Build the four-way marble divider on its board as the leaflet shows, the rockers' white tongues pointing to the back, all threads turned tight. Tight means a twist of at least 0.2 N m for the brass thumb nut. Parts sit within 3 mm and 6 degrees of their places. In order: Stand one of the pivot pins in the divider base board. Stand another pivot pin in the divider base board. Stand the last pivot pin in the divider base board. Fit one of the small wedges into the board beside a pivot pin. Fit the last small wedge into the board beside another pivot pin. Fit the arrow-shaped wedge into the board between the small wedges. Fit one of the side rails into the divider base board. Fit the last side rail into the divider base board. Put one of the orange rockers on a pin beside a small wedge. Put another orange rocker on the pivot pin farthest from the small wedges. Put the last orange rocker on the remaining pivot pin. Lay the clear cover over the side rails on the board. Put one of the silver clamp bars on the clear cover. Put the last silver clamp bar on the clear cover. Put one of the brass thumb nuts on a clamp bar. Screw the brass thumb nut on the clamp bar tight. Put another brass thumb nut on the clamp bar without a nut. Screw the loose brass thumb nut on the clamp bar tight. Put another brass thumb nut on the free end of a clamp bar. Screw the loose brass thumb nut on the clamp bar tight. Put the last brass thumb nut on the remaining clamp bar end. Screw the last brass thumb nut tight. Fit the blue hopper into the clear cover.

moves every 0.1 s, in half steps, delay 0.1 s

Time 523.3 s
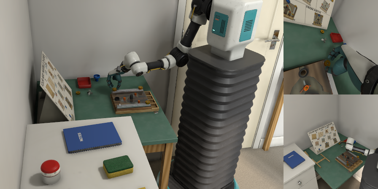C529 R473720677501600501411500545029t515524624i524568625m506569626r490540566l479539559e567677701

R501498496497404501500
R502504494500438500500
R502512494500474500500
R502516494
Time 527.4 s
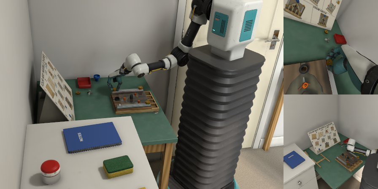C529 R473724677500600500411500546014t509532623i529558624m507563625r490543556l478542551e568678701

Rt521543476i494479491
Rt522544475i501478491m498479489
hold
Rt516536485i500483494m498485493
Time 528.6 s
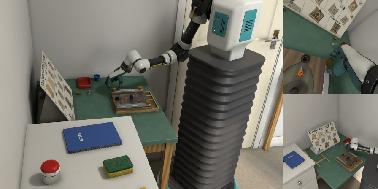C529 R473724677500600501400500500032t511523624i520570625m506569625r490541559l478540553e569675714

R501498496t502502500i503499500r500500504l500500502
Ri502500500r500500502l500500502
Rr500500502
Rt501504500i500495500m500495500l501499503
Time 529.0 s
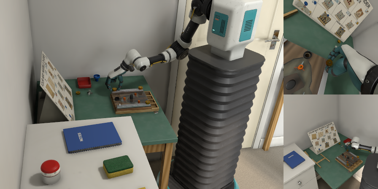C529 R473724677500600501401500489030t514524624i523568625m506569625r490541564l478540557e569674717

R503500499r500500501
Rt500504500i500494500m500495500r500500501
Rt500504500i500494500m500498500
Ri500499500m500501500
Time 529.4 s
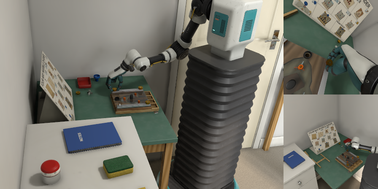C529 R473724677500600501401500489022t515528624i524564626m506565625r490540566l479539559e569674717

Rt501507498i499495498m500495498
Rt503524491i498487495m499487494r500500497l500501498
R501498498500502500500t505538482i497479491m499479490l501500497
R501498498500508500500t505540479i496478490m499478489r500500497l501500497
R500496500500514500500t505540479i496478490m499478489r500500497l501500497
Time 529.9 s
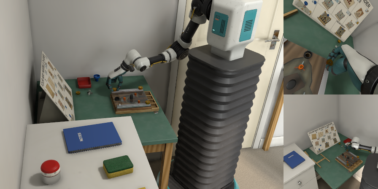C529 R473724677500600500401500490017t515531624i524561625m506564625r490540564l479539558e569674717

R500496500500522500500i497478491r500500497
R502498501500532500500r500500497l500500498
R502498501500540500500t506541478i496480492m493478490r500500497l500500498
R502498501500546500500
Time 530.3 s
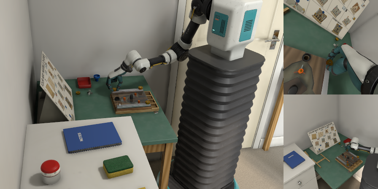C529 R473724677500600500400500504016t514531624i526559625m512564624r490540561l479539555e569675713

R501498503502548501500t510541478i494483492m497476488r500501497l500501498
R499496502502548501500i492482491m505482491
R499496502502538501500
Rt514539479i494480491m505480490r499501499l500501499
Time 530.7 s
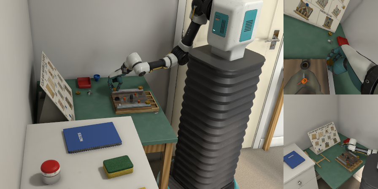C529 R473724676500600499406500535012t509533623i525559625m500562624r491541557l479540552e569677704

R502496507503508499500t517539479m502477488
hold
R506496513t521541478i500481492m500475487r500501499l500501499
Rt516534486i501485494m496481491
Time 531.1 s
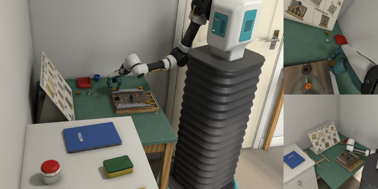C529 R472724675500600499410500543015t505531623i519558624m509564625r490542557l478541551e568678701

Rt504512497i500495498m497493497l500500501
Rt496499499i498501500m498501500r500499501l500499501
R507496511t497497499i498503500m500503500
Rt498496499i499504500m500505500
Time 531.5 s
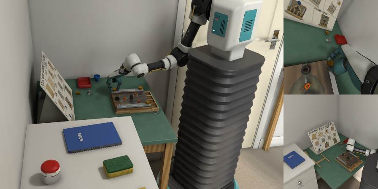C529 R473724676500600499410500543018t506530623i521559625m508566626r490542556l478541552e568678701

Rt505492501i499510500m499508499r500500503l500500502
Rt508494502i502509500m499504500r500499504l501499503
Rt508497502i503509500m499500500
Rt505500501i503502500r500499506l501498503
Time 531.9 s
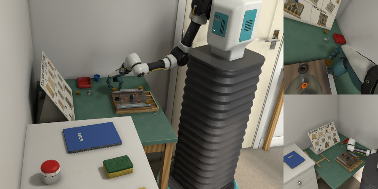C529 R473724678500600500410500544034t509523623i520569625m507573625r490541559l478540554e569678702

R499496496t503501500i502498500l501498503
R498496493t502501500r500501503
Rm500499500r500500502l500500502
Rr500500501
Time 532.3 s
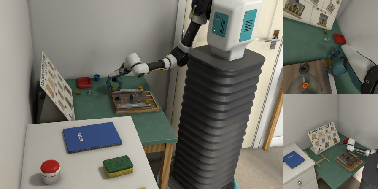C529 R473724677500600500410500544033t514523624i524571625m507571626r490540565l479538557e568678701

hold
Rl500501501
hold
R501492498t501498500i500503500m500503500
R501478498
R501462498i500502500
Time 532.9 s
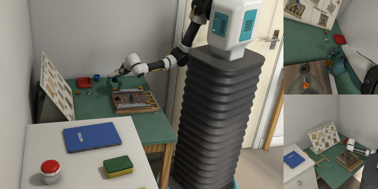C529 R473723677500600500410500544033t515523624i524571625m507571626r490540566l478539559e568678701

R501454498t500499500
R501458498
R501474498
hold
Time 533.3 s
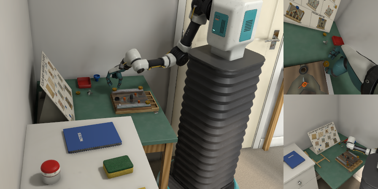C529 R473716676500600500410500544037t515521624i524573625m507573626r490540566l478539559e567677702

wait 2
R503496499
B500500501
B500497510
B500493525
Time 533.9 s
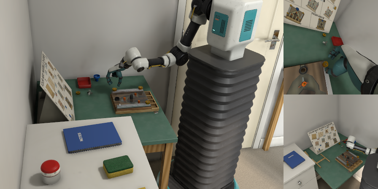C529 R473715676500600500410500543037t515521624i524573625m507573626r490540566l478539559e567677702

B501488541
R497500501 B501484555
B501481565
B502479571
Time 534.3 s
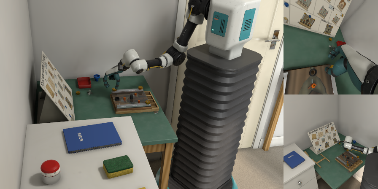C529 R469715664500600500406500534037t515521624i524573625m507573626r490540566l478539559e559677700

B502479575
B502480572
B502481566
B501483557
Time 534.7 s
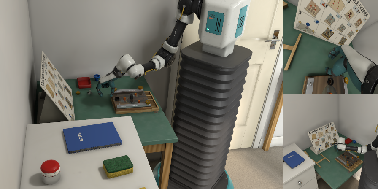C529 R463715640500600500401500513037t515521624i524573625m507573626r490540566l478539559e545677693

B501487546
B500492530
B500496514
hold
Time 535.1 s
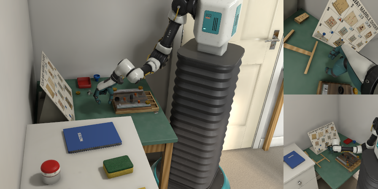C529 R463715623500600501400500500037t515521624i524573625m507573626r490540566l478539559e536677687

hold
hold
hold
R479500527500512500500
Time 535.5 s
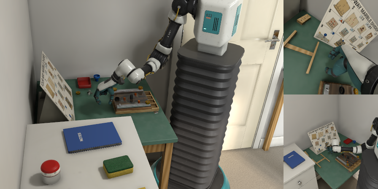C529 R463715622500600500400500499037t515521624i524573625m507573626r490540566l478539559e536677687

R458502558500524500500
R436504586500536500500
R428506599500542500500
R422504605500546500500
